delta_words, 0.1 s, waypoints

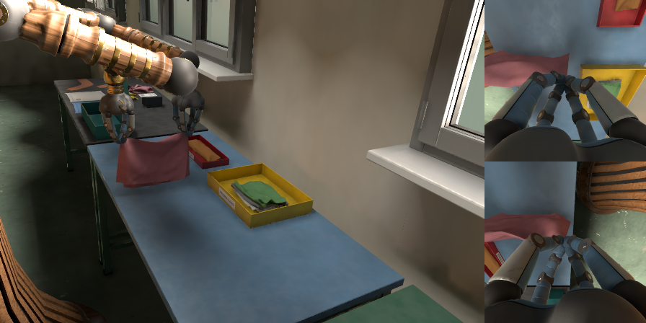R -437 565 1447, 0 100 0, -96 0 28, 5, tips 0 -15 179, 8 -3 180, 0 9 180, -11 1 180. L -192 567 1581, -1 100 0, 29 0 96, 1, tips 0 9 181, 13 2 178, 1 -11 181, -9 -1 183. Base. Camera 808, 2 40 92, 100 -6 0

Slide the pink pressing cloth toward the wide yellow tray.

R right 1 up 1 near 3 tipaway 0 close 5t500508496i486503492m500486492r515499493 L right 1 near 2 tipaway 0 close 1t500489494i490498494m499516490r518501490 B500500500
